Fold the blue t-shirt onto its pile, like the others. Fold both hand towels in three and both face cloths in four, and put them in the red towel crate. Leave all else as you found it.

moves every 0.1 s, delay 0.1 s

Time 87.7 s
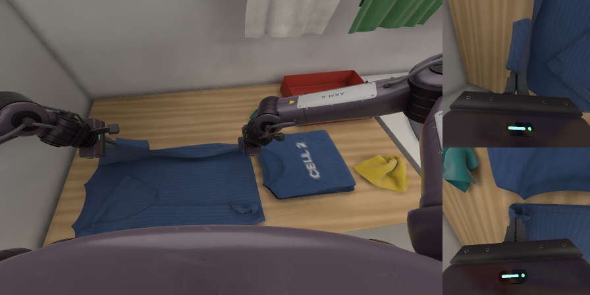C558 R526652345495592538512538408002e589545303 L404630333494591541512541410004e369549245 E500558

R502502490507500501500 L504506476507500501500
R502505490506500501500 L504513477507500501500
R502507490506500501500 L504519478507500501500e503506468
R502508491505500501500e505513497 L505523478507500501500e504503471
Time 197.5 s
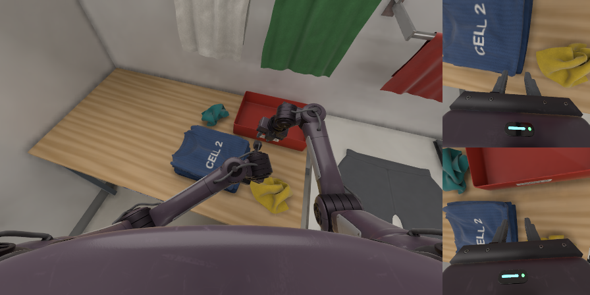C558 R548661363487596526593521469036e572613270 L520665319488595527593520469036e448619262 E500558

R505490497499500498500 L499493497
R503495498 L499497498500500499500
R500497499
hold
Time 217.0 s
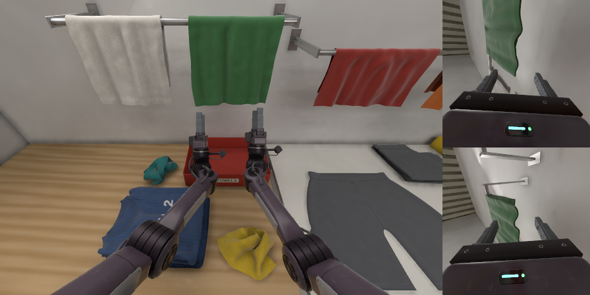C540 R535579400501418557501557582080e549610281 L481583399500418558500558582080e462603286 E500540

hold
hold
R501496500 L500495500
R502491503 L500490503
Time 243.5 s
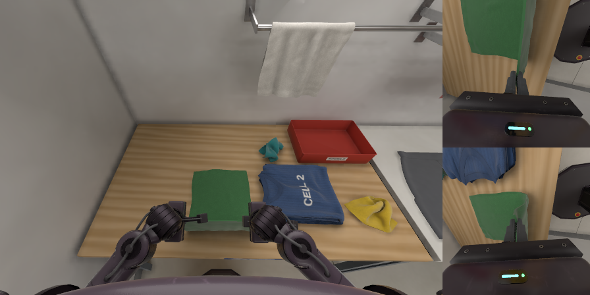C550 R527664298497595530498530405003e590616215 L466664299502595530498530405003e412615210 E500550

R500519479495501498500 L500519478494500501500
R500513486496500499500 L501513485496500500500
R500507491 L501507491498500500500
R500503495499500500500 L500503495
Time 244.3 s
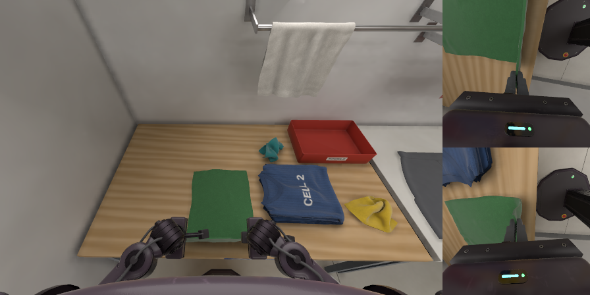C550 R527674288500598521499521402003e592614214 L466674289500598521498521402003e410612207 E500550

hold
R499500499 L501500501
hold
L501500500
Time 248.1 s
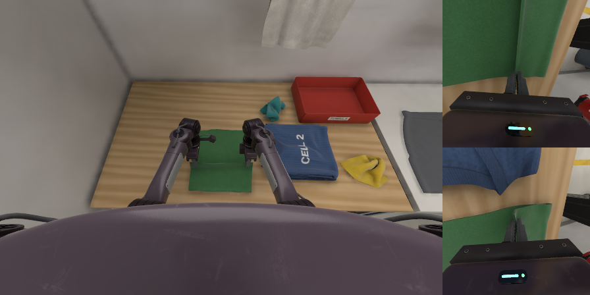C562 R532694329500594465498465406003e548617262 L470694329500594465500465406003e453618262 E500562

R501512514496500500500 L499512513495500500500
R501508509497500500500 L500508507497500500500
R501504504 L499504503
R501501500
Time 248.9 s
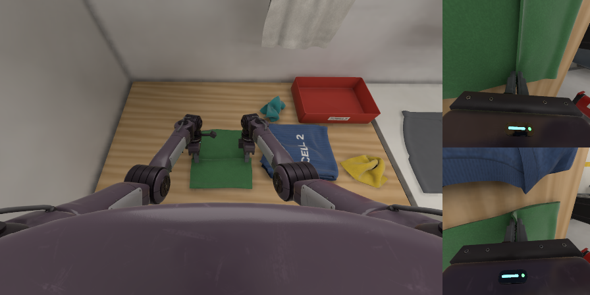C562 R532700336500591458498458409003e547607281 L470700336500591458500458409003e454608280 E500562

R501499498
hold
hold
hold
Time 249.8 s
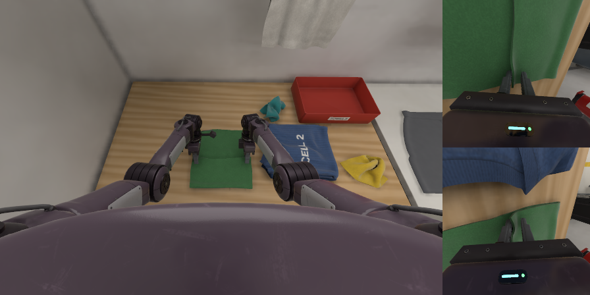C562 R532701336500591458498458409019e547607281 L470701336500590457500457410019e454607281 E500562

R500499510506500500500 L500499509506500500500
R500498514508500500500 L501498513507500500500
R500495514509500500500 L501495516509500500500
R500492513510500500500 L500492517510500500500
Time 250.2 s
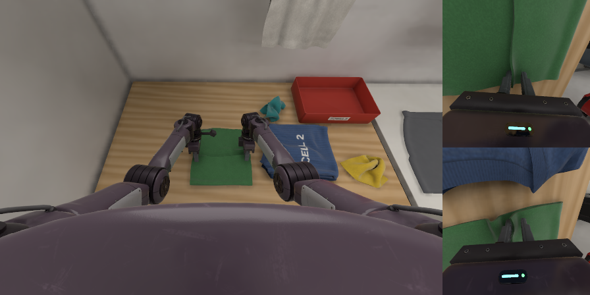C562 R532700341500594465498465406020e547607281 L470701340500593464499464407020e453608280 E500562

R501489512510500500500 L499489515510500500500
R501487511509500500500 L500487514509500500500
R500487511508500500500 L500487513508500500500
R499487512507500500500 L500486514507500500500
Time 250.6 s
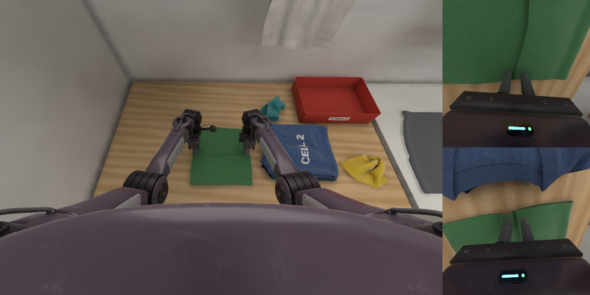C562 R532696347500598479498479402020e549611275 L470696348500598478499478402020e452611276 E500562

R500485513506500500500 L500485513506500500500
R501484512506500500500 L500484513506500500500
R501484511505500500500 L500484511505500500500
R500485509504500500500 L500485508504500500500
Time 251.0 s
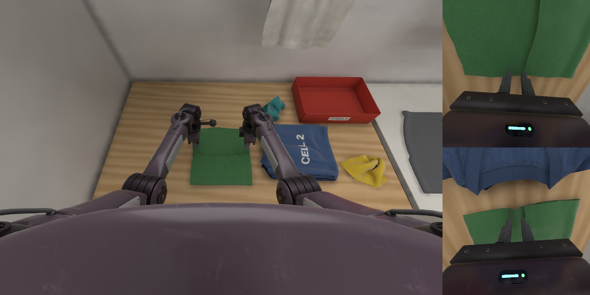C562 R532690353500599488498488401020e550613273 L470690354500599488499488401020e451612274 E500562

R500488506503500500500 L500488505503500500500
R500492503 L500492503
hold
hold
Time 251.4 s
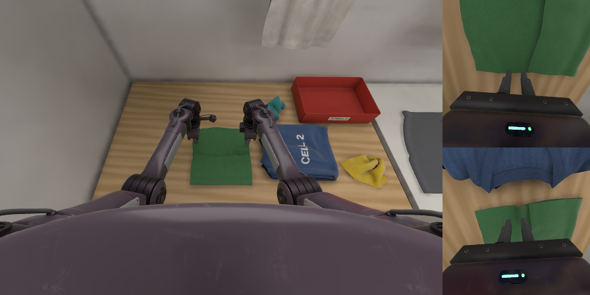C562 R532685357500600493498493400020e550613273 L470685357500600493499493400020e451612274 E500562

hold
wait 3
L499499498
hold
hold
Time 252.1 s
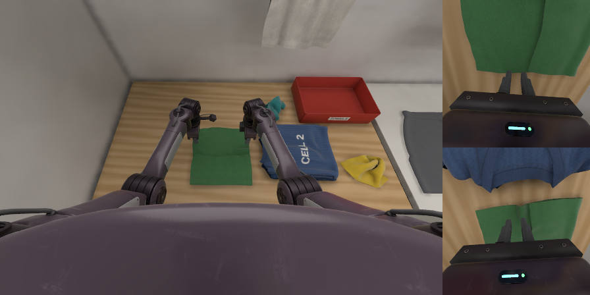C562 R532685357500600492498492400020e550612273 L470685357500600492499492400020e451612274 E500562

hold
B503501500
B512500499
B522500498
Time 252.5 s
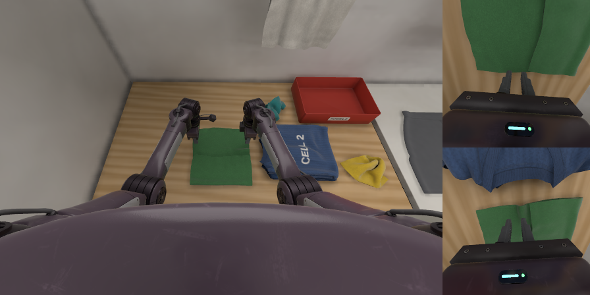C562 R532685357500600493498493400020e550613274 L470685358500600493499493400020e451612275 E500562

B529500497
L501501503500500500500 B529500497
B523500498
B511500499
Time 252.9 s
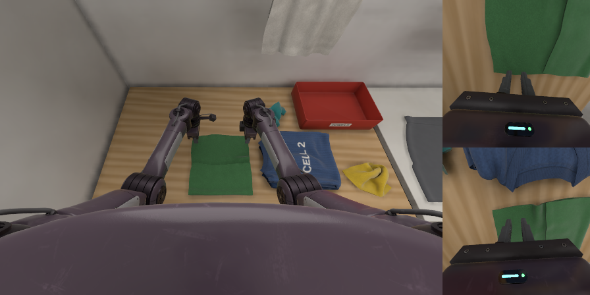C562 R532686357500600492498492400020e550612271 L470686357500600492499492400020e451612272 E500562

hold
hold
hold
hold
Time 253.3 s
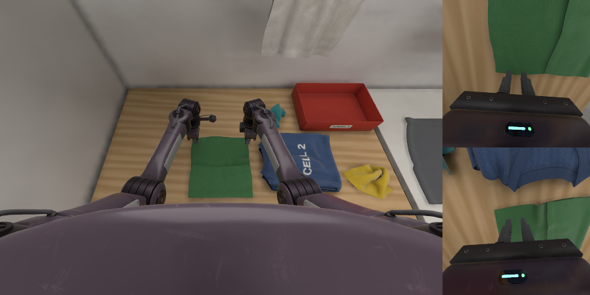C562 R532685356500600493498493400020e550613273 L470685357500600493499493400020e451613274 E500562

hold
hold
hold
hold
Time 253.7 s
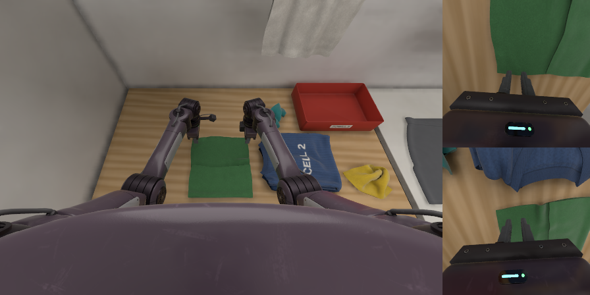C562 R532685357500600492498492400020e550612273 L470685357500600492499492400020e451612273 E500562

hold
hold
R500504500e499501505 L500503500e501501505
R500511501e499509505 L500511501e501509505
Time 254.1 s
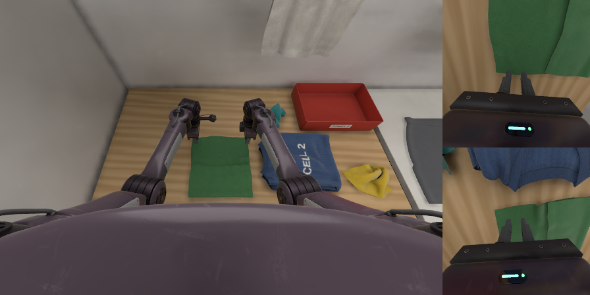C562 R532685357500600493498493400020e550612274 L470685358500600493499493400020e451612274 E500562

R500518499e500516504 L500519499e500516504
R500521498e500518504 L500522498e500518504
R500521498e500518504 L500521498e500518504
R500517499e499518503 L500516499e501518503
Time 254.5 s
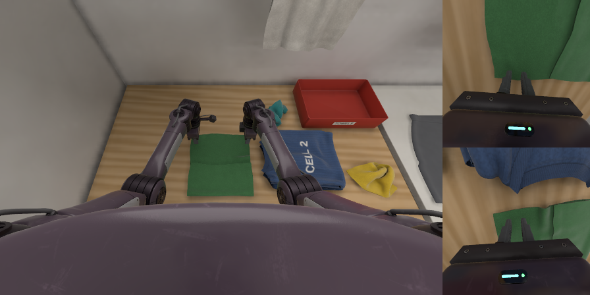C562 R532686357500600492498492400020e550611273 L470686357500600492499492400020e451611274 E500562

R500509499e499512503 L500508499e501512503
hold
hold
hold
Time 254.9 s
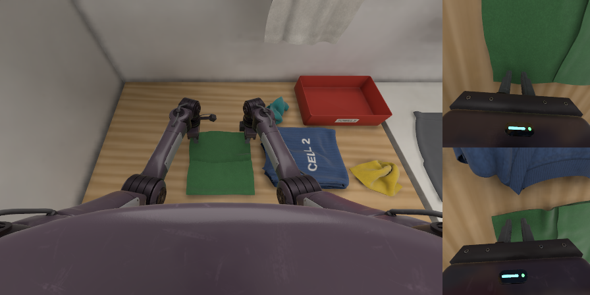C562 R532685357500600493498493400020e550612273 L470685357500600493499493400020e451612274 E500562

hold
R500499500500500500525 L499500500500500500525
R499499502500499500500 L499499502
R497499505501498500500 L500499505501499500500
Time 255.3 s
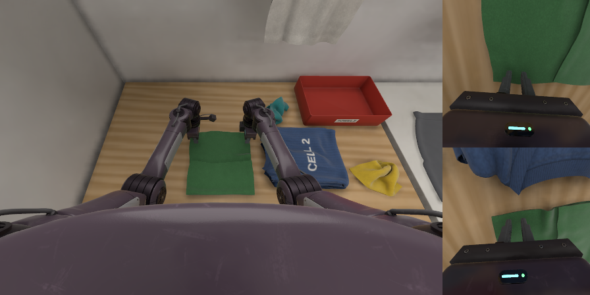C562 R532685357500600492498492400020e550612274 L470685358500600493499493400020e451612275 E500562

R496500510 L500500510
R495500513501500500500 L500500513501500500500
R495501513 L500501513
R495502510501500500500 L500502510501500500500
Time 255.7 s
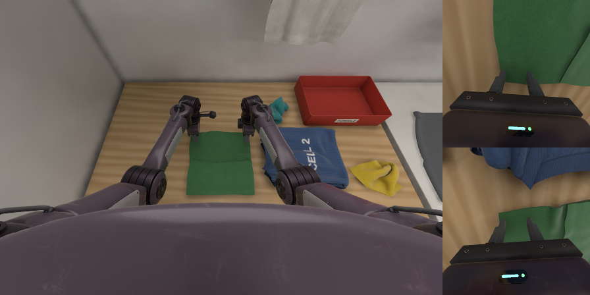C562 R530686362500600493500493400045e549609279 L470686363500600494500494400045e451609279 E500562

R497501507 L500502506
R499502505501500500500 L500502503
R500506503 L500506502
R500509502 L501510501
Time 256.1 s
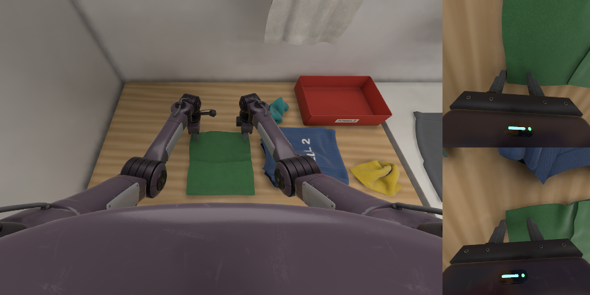C562 R529687366500600494500494400045e548605284 L470687366500600494500494400045e452606283 E500562

R500509501 L500509500
R500506499 L500506499
hold
hold
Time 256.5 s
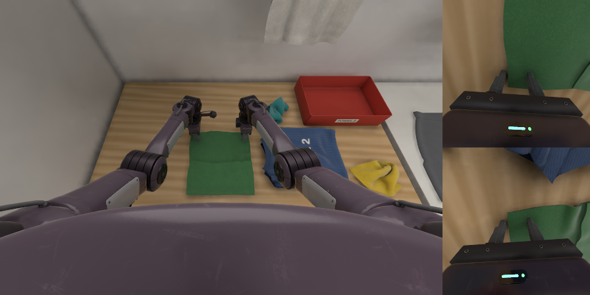C562 R529691367500600494500494400045e547602288 L470691367500600494500494400045e452603287 E500562

R500502498
hold
hold
R501501498501500500497 L499502498501500499497
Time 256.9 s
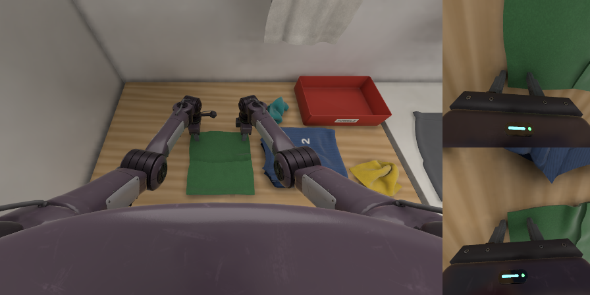C562 R529691367501600494500494400045e547601289 L470691367500600494500494400045e452602288 E500562

hold
hold
hold
L500502497500500501497
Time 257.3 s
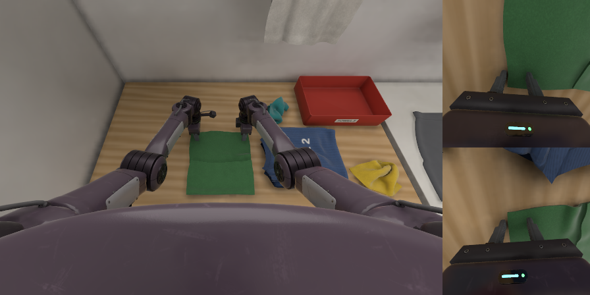C562 R529691368500600495500495400045e547602288 L470691367501600495500495400042e452603287 E500562

hold
R500501498500500500497 L500502498501500500497
hold
R500502498500500500497 L499502498500500500497
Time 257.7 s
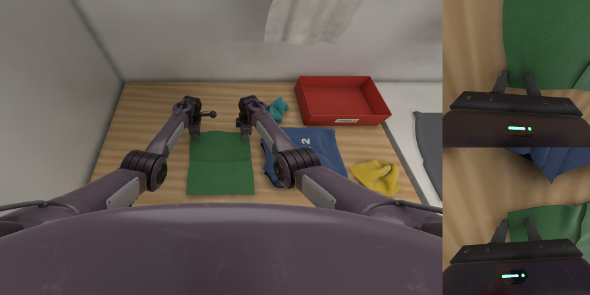C562 R529691367501600494500494400039e547601288 L470691367500600495500495400037e452603287 E500562

hold
R501501498501500500497 L499502498500500500497
hold
R501502498500501500497 L500502498501500500497
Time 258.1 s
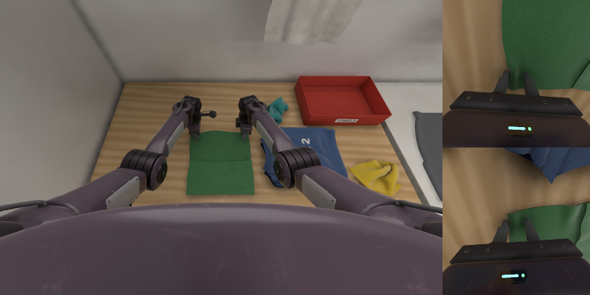C562 R529691367501600495500495400034e547601288 L470691367500600494500494400032e452603288 E500562

hold
R500502498501500500497 L499502498500500500497
hold
R501502498500500500497 L500502498501500500497
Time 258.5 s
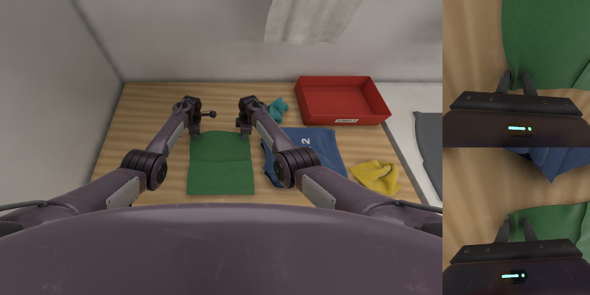C562 R529691368501600495500495400029e547601289 L470691367500600494500494400026e452603288 E500562

hold
R501502498501500500497 L499502498500500500497
hold
R501502498500500500497 L499503498500500500497
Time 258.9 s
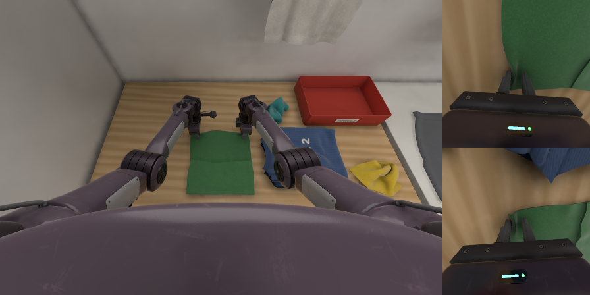C562 R529691368501600495500495400023e547601288 L470691367500600495500495400021e452603288 E500562

hold
R501502498500500500497 L499502498501500500497
hold
R501502498501500500497 L499503498500500500497
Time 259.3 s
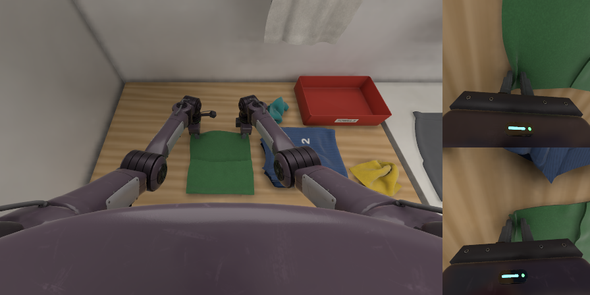C562 R529691367500600494500494400018e547601289 L470691367500600495500495400016e452603288 E500562

hold
R501502498500500500497 L500503498500500500497
hold
R501502499500501500497
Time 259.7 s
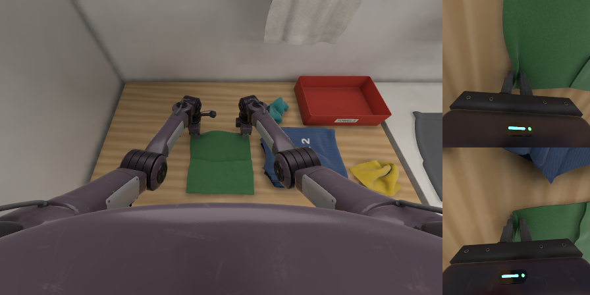C562 R529691368500600494500494400014e547601289 L470691368500600495500495400013e452603288 E500562

hold
R500502498
R500502497 L499502497
R500502496 L499502495
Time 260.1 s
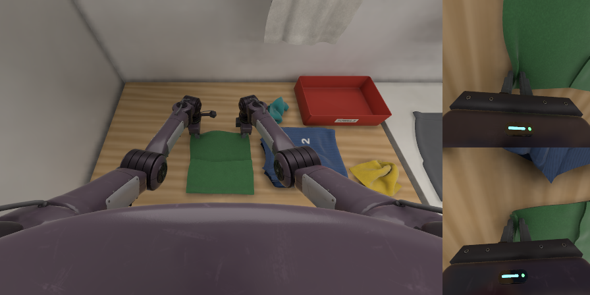C562 R529691368500600494499494400012e547601289 L470691368500600495500495400013e452603288 E500562

R501502495 L500503494
R501502494500500500497 L500503493500500500497
R501502493 L499502492
R501502493 L499502492
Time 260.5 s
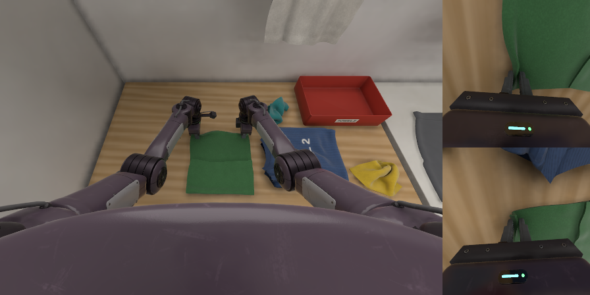C562 R529690367500600495499495400012e547603287 L470690366500600495500495400013e452604285 E500562

R501502492 L499502493
R501502493 L499503493
R501502493 L499503493500500500497
R501502493 L499502492
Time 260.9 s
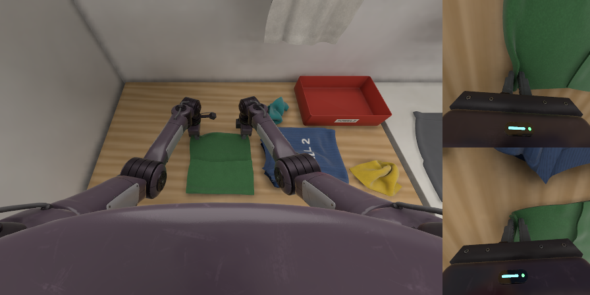C562 R529690365500600495499495400010e548604285 L470690365500600495500495400008e451606283 E500562

R500502494 L499503493
R500502494 L499503494
L499503494
hold
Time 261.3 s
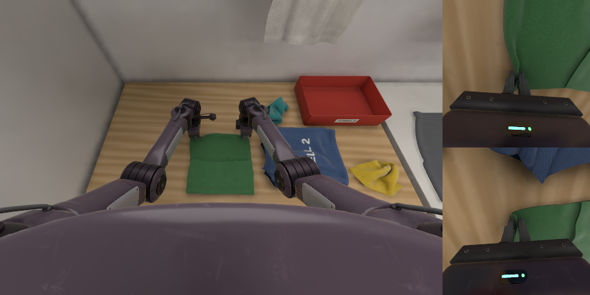C562 R529690364500600495499495400010e548606283 L470690364501600496500496400008e451608281 E500562

hold
R501502496
hold
R501502496500500500500
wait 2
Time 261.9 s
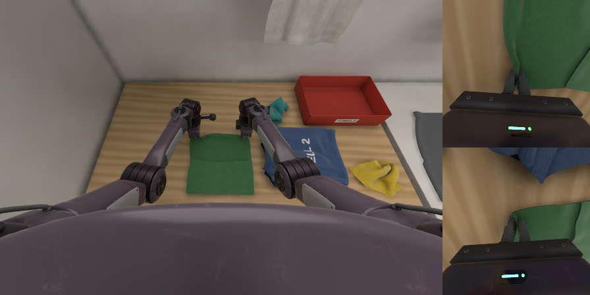C562 R529690364500600495499495400010e548606283 L470690363501600496500496400008e451608281 E500562

R501502496499500500495
R501502496499500500495
R501502496500500500495
hold
hold
